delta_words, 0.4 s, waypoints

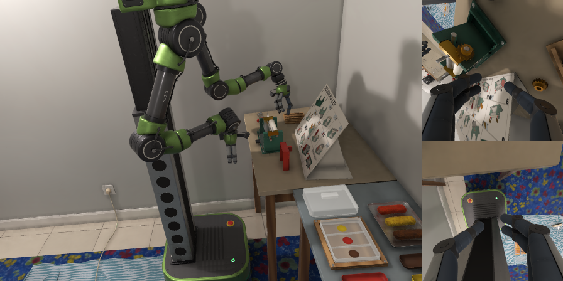R 1 784 1182, -1 100 -4, -1 -4 -100, 28, tips 0 -24 146, 12 22 147, -12 22 147. L 305 748 1530, -8 72 -69, 72 52 46, 39, tips 0 29 145, 12 -27 146, -12 -27 146. Base. Camera 1659, -6 50 86, 99 12 0

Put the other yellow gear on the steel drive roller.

R right 0 tipaway 0 open 1t500500500i500500500m500500500 L right 76 down 21 away 2 tipaway 30 cw 18 tipright 11 open 1t500500500i500501500m500501500 B500500500
